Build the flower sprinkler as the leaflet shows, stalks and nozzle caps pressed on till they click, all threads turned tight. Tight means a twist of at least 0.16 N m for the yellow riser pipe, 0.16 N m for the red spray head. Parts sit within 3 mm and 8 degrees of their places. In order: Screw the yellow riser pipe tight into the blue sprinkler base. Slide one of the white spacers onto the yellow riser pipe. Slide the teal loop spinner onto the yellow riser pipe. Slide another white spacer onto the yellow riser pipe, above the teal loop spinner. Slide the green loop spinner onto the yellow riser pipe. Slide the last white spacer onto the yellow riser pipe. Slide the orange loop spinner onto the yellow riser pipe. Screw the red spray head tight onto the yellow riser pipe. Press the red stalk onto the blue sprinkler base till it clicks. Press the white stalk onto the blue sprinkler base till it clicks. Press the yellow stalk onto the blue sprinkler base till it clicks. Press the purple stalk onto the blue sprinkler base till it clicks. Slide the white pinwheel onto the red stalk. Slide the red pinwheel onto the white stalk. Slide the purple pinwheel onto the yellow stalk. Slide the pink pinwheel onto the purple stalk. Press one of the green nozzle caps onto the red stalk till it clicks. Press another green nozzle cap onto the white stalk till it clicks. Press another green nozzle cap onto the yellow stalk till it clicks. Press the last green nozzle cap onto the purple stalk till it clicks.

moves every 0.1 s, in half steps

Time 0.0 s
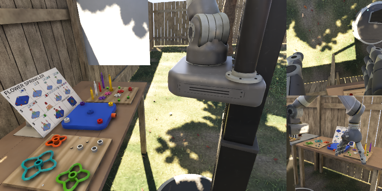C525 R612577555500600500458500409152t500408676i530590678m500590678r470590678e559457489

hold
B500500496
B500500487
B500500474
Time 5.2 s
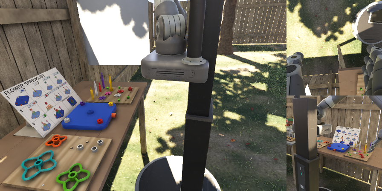C525 R573577607500600500466500406152t500408676i530590678m500590678r470590678e526458536

hold
hold
hold
hold
Ri500506497r500506497
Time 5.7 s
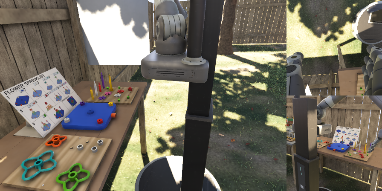C525 R574577607500600500466500406152t500408676i530590678m500590678r470590678e527458536

Ri500517492r500517492
Ri500522488r500522488
Ri500522487r500522487
Ri500517488r500517488
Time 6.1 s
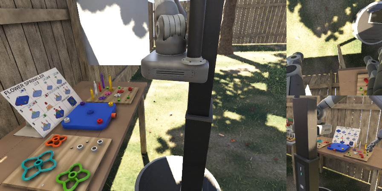C525 R574577607500600500466500406152t500407676i530612667m500590678r470612667e527458536

Ri500513490r500513490
hold
hold
R496494499500496500500t500504500m500496500
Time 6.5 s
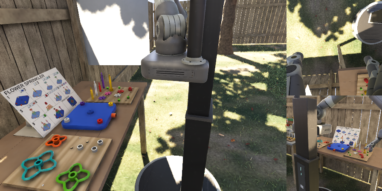C525 R574577607500600500466500406152t500408676i530624658m500590678r470624658e527458536

R488486497500492500500t500512500m500488500
R475482493500482500500
R460482489500472500500t500510499m500490499
R442484486500462500500t500508499m500490499
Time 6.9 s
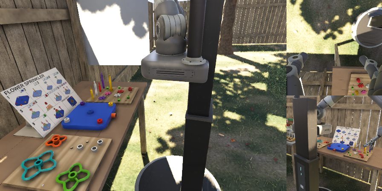C525 R567573605500600500482500402132t500421676i530624658m500576678r470624658e525454532

R430486483500452500500t500507500m500489500
R428488482498448499500t500507500m500488500
R426492484498448499500t500507500m500488500
R424494483500448500500t500507500m500488500
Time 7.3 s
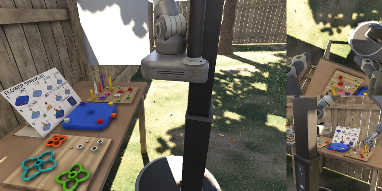C525 R550571601500600500522500403109t500429676i530624658m500561678r470624658e520448526

R424494481500448500500t500508500m500488500
R424496481499448502500t500508499m500488500e494480476
R426498484499446502500t500509500m500488500e496484478
R426498484500446500500t500509500m500488500e491486481
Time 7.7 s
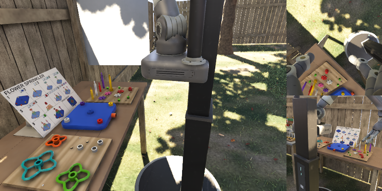C525 R534570597500600500560500420086t500438676i530624658m500547678r470624658e518443520

R424500481500448500500t500510500m500488500e488488482
R424500481498448499500t500510500m500489500e488490484
R424502481498448499500t500510500m500495500
R426502484499448502500t500511500m500496500
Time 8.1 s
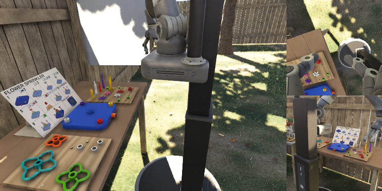C525 R517571593500600500587500451064t500449676i530624658m500536678r470624658e515441516

R424502483499448502500t500512500
R424504481500448500500t500512500
R426504482500448500500t500503499m500495499
R424506483500448500500t500511498i500498502m500481495r500498502
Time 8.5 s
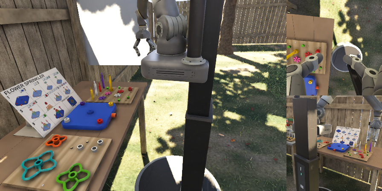C525 R500571589501600500600500490050t500459676i530624658m500532678r470624658e512440514

R426506484499448502500t500502500i500501499m500499500r500501499
R424508481499448502500t500511498i500499501m500491497r500499501
R426508482500448500500t500501501i500502498m500511503r500502498
R426510482500448500500m500508502
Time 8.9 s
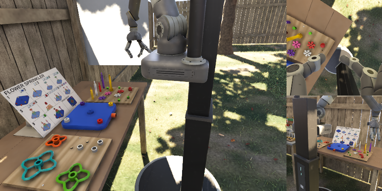C525 R483573585501600500595499531039t500465675i530623659m500528677r470623659e508441513

R426512484500448500500m500509502e490510508
R426512484499446502500
R426512482499448502500
R424516481500448500500i500503497r500503497
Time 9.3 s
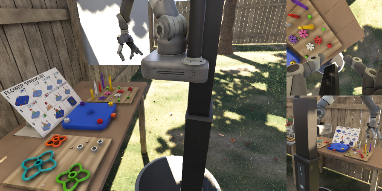C525 R466576582500600500575500566047t500464676i530623659m500534678r470623659e504444515

R424518481500448500500
R426520484499448502500
R428522484499450502500
R430526483502450501500
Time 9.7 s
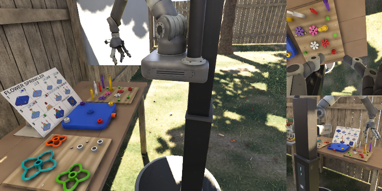C525 R452580578500600499547500588047t500464676i530622659m500534678r470622659e498449518

R428532482502450501500
R432538483499452502500
R438544485499456502500
R453548489500466500500
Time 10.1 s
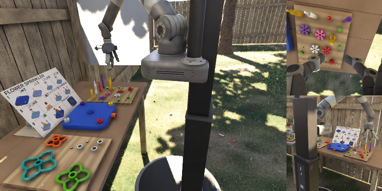C525 R435590574500600500508500600047t500464676i530622659m500534678r470622659e491456522

R467548491500478500500
R483538495501488502500
R496524499
R500510500
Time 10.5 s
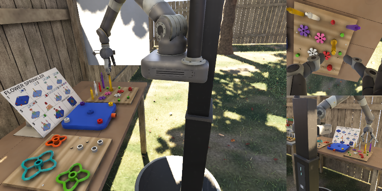C525 R432597574500600500500500600047t500464676i530622659m500534678r470622659e487462525

R500502500
hold
hold
R500510500t500505500i500502498m500496500r500502498
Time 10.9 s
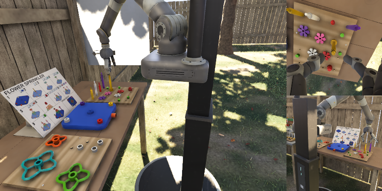C525 R432598574500600500500500600047t500464676i530622659m500534678r470622659e487462525

R498524499m500495500e497516512
R498540499t500505500m500495500e493526517
R498550499t500505500m500495500
R498558499500500500500t500505500m500495500
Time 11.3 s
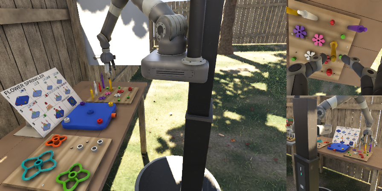C525 R432606574500600500500500600036t500469676i530621660m500528678r470621660e485467528

R498560499t500505500m500495500
R500552500t500505500m500495500
R500538500t500505500m500495500
R501524498t500505500m500495500
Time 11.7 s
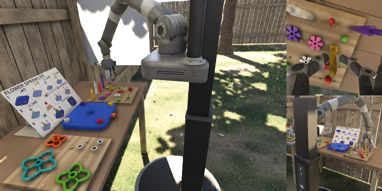C525 R431618574500600500500500600023t500476676i530621660m500522678r470621660e482475530

R501514498t500505500m500495500
Rt500505500m500495500
R500502500t500505500m500495500
Rt500505500m500495500
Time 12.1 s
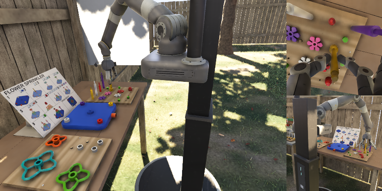C525 R431619574500600500500500600013t500480676i530621660m500517678r470621660e482476531

Rt500505498m500493497
Rt500515493i500500499m500476489r500500499
Rt500525487i500496503m500462478r500496503
Rt500528485i500493505m500458474r500493505
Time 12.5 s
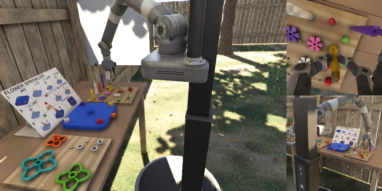C525 R431619574500600500500500600009t500483675i530615665m500515677r470615665e482476531

Ri500494504m500458474r500494504
Ri500497502r500497502
Ri500499500r500499500
hold
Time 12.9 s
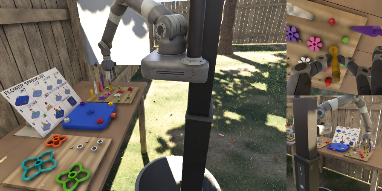C525 R431619574500600500500500600009t500483675i530605672m500515677r470605672e482476531

hold
hold
R501484498
R501464498
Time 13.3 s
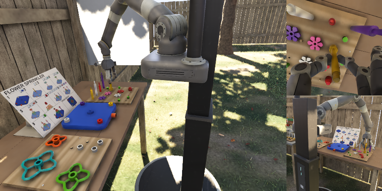C525 R431617573500600500500500600009t500483675i530603674m500515677r470603674e482475530

R500436500
R498414499
R499416498500494500500
R499432489499486498500t500526487i500505497r500505497e523460486
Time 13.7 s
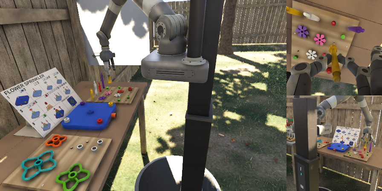C525 R431600573500600500497499600009t500483675i530603674m500515677r470603674e486464526

R497454474499466498500
R493472459500442500500
R489482443500426500500
R487484436500418500500
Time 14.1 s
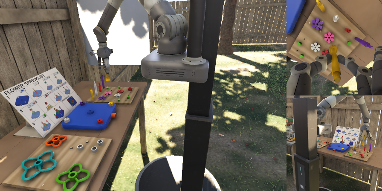C525 R429593562500600501452499588009t500483675i530607671m500515677r470607671e490458523

R487488434498414499500
R489492435498414499500
R489494435500414500500
R487494434500412500500e511492497
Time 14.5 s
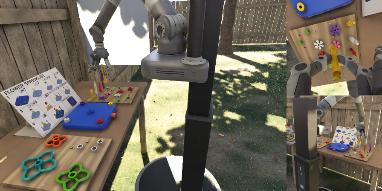C525 R427592548499600500408499538009t500483675i530607671m500515677r470607671e492454520

R487496434500414500500e510496501
R488498437500414500500
R488498437498412499500
R487500434498414499500
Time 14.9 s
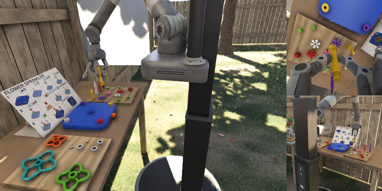C525 R424591533499600500404499472009t500483675i530607671m500515677r470607671e494453520

R489502435500414500500
R487502434500414500500
R487502434498414499500
R488504437498414499500e493512509
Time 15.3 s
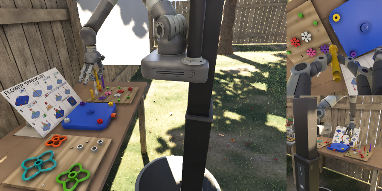C525 R421592520500600499436499423009t500483675i530607671m500515677r470607671e492453520

R488506437500414500500e492514508
R489508435499414502500
R487510434498414501500
R487510434498414499500
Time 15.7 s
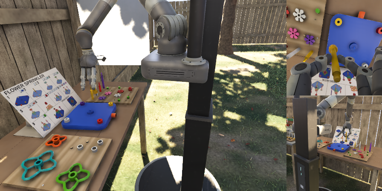C525 R418594504500600498507499400009t500483675i530607671m500515677r470607671e489456521

R487512434500414500500
R488516437500414500500
R489520435498414499500
R488524437498416499500
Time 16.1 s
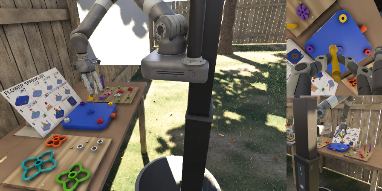C525 R416598490501600499567498426009t500483675i530607671m500515677r470607671e482461520

R489530443500424500500e463532498
R491534452499438502500
R494532469499460502500
R497528487500480500500
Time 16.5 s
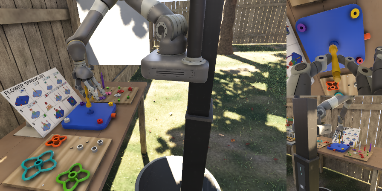C525 R414604481501600499591499458009t500483675i530607671m500515677r470607671e475467519

R499516496
hold
hold
hold
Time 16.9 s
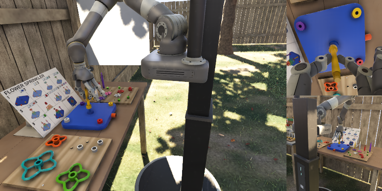C525 R414606481502600499592498460009t500483675i530607671m500515677r470607671e473469519

R500500500500500500500
R498502499497500495500
R498502501496500491500
R498504501496500493500m500457473
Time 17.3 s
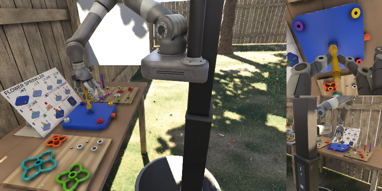C525 R413607481506600497592494461009t500483675i530607671m500515677r470607671e473471519

R500506500
R502508501500500500500
R500510500
R501510498
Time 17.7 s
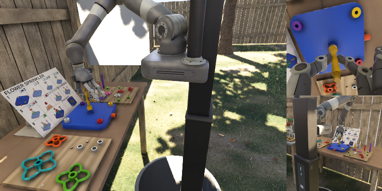C525 R413609481506600497592493461009t500483675i530607671m500515677r470607671e472473520

R500510500
hold
R500502500
R500500500
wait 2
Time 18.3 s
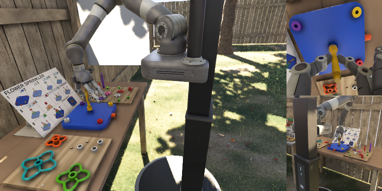C525 R413609481506600497592493461009t500483675i530607671m500515677r470607671e471473520

hold
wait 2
R501502498500548500500e489464458
R502502499500598500500e478434415
R500500500500612500500e484444423
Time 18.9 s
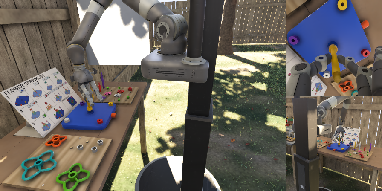C525 R414609481504600495564493423009t500483675i530607671m500515677r470607671e469466511

R500500500500608500500
R502500501500606500500
R502500501500606500500
R500500500500604500500
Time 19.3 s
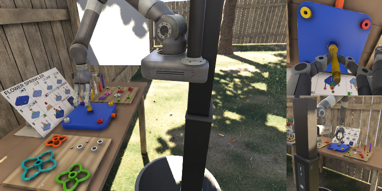C525 R414609481499600493487493401009t500483675i530607671m500515677r470607671e468459501

R500500500500604500500
R501500498500606500500
R501502498500608500500
R501502498500610500500
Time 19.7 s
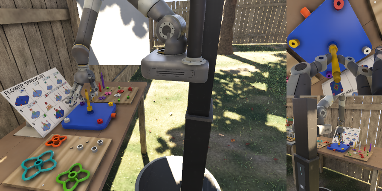C525 R414610481494600496419493442009t500483675i530607671m500515677r470607671e466455490

R501500498500612500500
R501502498500614500500
R501502498500614500500
R501500498500614500500
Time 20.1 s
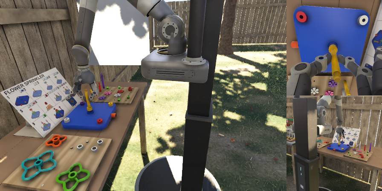C525 R414610481493600502404493526009t500483675i530607671m500515677r470607671e463453475

R501502498501616498500
R498502499501616498500
R498502499502614501500
R498502499502614501500
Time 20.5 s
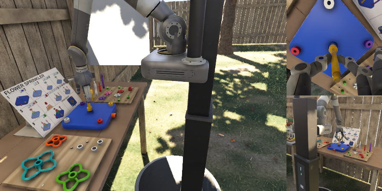C525 R414610480497600506461493592009t500483675i530607671m500515677r470607671e460454459

R498502499500614500500
R498502499500614500500
R498502499500614500500
R499502502502614501500
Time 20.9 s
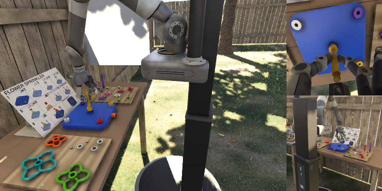C525 R414610480503600506547494588009t500483675i530607671m500515677r470607671e458459446

R499502502502614499500
R499502502500614500500
R499502502500614500500
R499502502500614500500
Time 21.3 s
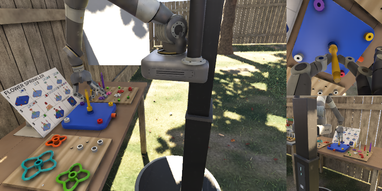C525 R413610480507600501598493519009t500483675i530607671m500515677r470607671e455466435

R499502502500614500500
R499502502500614500500
R499502502500614500500
R499502502500596500500
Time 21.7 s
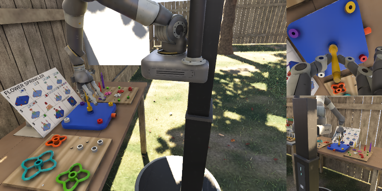C525 R413610481505600495578493437009t500483675i530607671m500515677r470607671e454473427

R499500502500550500500
R500500500500514500500
hold
hold
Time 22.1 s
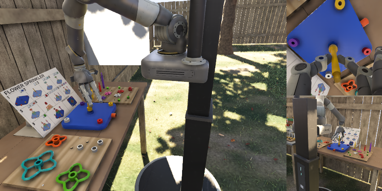C525 R414610481504600495568493427009t500483675i530607671m500515677r470607671e454475425

Rt500516494m500472486
R500498500t500503499m500495498
Rt500499500m500501500
R500500500500492500500t500498500m500502500
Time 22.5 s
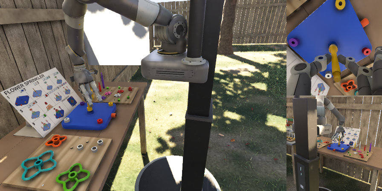C525 R413610481504600495569493428013t500482675i530607671m500518678r470607671e454474426

R500500500502454501500t500497500m500502500
R501500498503412503500t500496500m500502500
R502500499501394504500t500497499m500502499
R504500501501392504500t500498500i500503498m500502500r500503498
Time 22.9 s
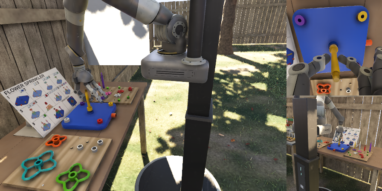C525 R414610481504600499599496485019t500478675i530607671m500520677r470607671e455469430

R502500501501392504500t500498500i500508494m500502500r500508494e509460550
R502498501499392504500t500498501i500511492r500511492
R502498501497392503500i500508494r500508494
R502500501497392503500t500498501m500501501
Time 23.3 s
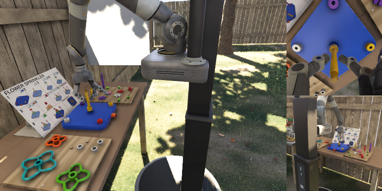C525 R414610481501600500577499564022t500476676i530616664m500521678r470616664e457461442

R500500500499392502500i500505496m500501500r500505496
R499500502500394500500i500505496m500501500r500505496
R500500500498394499500i500505495r500505496
R500500500498394499500i500505495r500505495
